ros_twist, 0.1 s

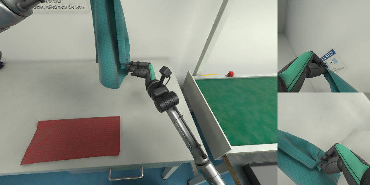R 565 -16 1015, 52 85 0, 85 -52 0, 0, tips 15 39 124, 22 52 126, 2 48 126, -13 47 121, -28 49 109. L 589 48 1315, 72 33 -61, -55 -26 -79, 0, tips 15 -46 125, 22 -53 127, 3 -46 125, -12 -47 121, -27 -49 110. Base. Head -6 41. Camera 127 -9 1320, 68 -7 -73, -10 -100 1

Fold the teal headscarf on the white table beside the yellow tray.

right_twist: {linear: {x: 0.000, y: 0.000, z: 0.000}, angular: {x: 0.00, y: 0.00, z: 0.00}}
right_gripper: {position: 0.000}
right_thumb: {thumb_x: 0.000, thumb_y: 0.000, thumb_z: 0.000}
right_index: {index_x: 0.000, index_y: 0.000, index_z: 0.000}
right_middle: {middle_x: 0.000, middle_y: 0.000, middle_z: 0.000}
right_ring: {ring_x: 0.000, ring_y: 0.000, ring_z: 0.000}
right_little: {little_x: 0.000, little_y: 0.000, little_z: 0.000}
left_twist: {linear: {x: 0.000, y: 0.000, z: 0.000}, angular: {x: 0.00, y: 0.00, z: 0.00}}
left_gripper: {position: 0.000}
left_thumb: {thumb_x: 0.000, thumb_y: 0.000, thumb_z: 0.000}
left_index: {index_x: 0.000, index_y: 0.000, index_z: 0.000}
left_middle: {middle_x: 0.000, middle_y: 0.000, middle_z: 0.000}
left_ring: {ring_x: 0.000, ring_y: 0.000, ring_z: 0.000}
left_little: {little_x: 0.000, little_y: 0.000, little_z: 0.000}
cmd_vel: {linear: {x: 0.000, y: 0.000}, angular: {z: 0.00}}
head: {pan: 0.00, tilt: 0.00}
